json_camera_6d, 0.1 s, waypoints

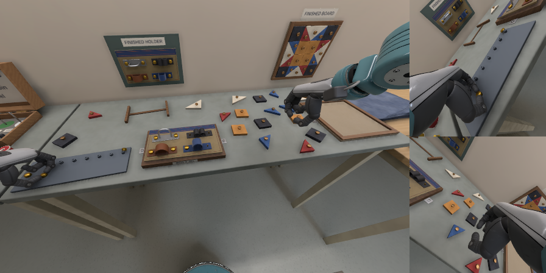R 253 -47 394, 0 70 72, -15 -71 69, 4, tips 18 33 107, 18 61 108, 6 44 74. L -480 118 411, 0 70 72, -20 70 -68, 2, tips 18 -34 106, 18 -59 108, 6 -44 68. Base. Head -9 46. Camera 381, 0 -70 -72
{"right": {"position": [0.253, -0.047, 0.394], "rotation": [-0.989, 0.105, -0.106, -0.150, -0.708, 0.690], "gripper": 0.004, "thumb": [0.018, 0.033, 0.107], "index": [0.018, 0.061, 0.108], "middle": [0.006, 0.044, 0.074]}, "left": {"position": [-0.480, 0.118, 0.411], "rotation": [0.981, 0.143, -0.134, -0.196, 0.703, -0.684], "gripper": 0.002, "thumb": [0.018, -0.034, 0.106], "index": [0.018, -0.059, 0.108], "middle": [0.006, -0.044, 0.068]}, "base": [0.000, 0.000, 0.000], "head": [-0.153, 0.798]}

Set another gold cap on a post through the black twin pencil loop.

{"right": {"position": [0.252, -0.047, 0.394], "rotation": [-0.989, 0.096, -0.114, -0.148, -0.714, 0.684], "gripper": 0.004, "thumb": [0.017, 0.032, 0.107], "index": [0.018, 0.060, 0.108], "middle": [0.006, 0.043, 0.074]}, "left": {"position": [-0.479, 0.106, 0.399], "rotation": [0.981, 0.143, -0.134, -0.196, 0.703, -0.684], "gripper": 0.000, "thumb": [0.018, -0.038, 0.104], "index": [0.019, -0.052, 0.105], "middle": [0.007, -0.044, 0.064]}, "base": [0.000, 0.001, 0.001], "head": [-0.165, 0.798]}
